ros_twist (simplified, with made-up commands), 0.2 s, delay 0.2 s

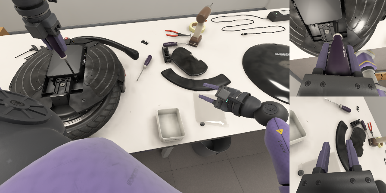R 435 37 173, 23 87 -43, 71 15 68, 30. L 238 472 285, 1 1 -100, 45 -89 0, 32. Camera 89 39 571, 45 32 -84, 58 -82 0

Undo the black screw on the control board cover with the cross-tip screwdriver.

right_twist: {linear: {x: 0.000, y: 0.000, z: 0.000}, angular: {x: 0.00, y: 0.00, z: 0.00}}
right_gripper: {position: 0.030}
left_twist: {linear: {x: 0.002, y: 0.003, z: 0.000}, angular: {x: -0.01, y: 0.04, z: 1.96}}
left_gripper: {position: 0.001}
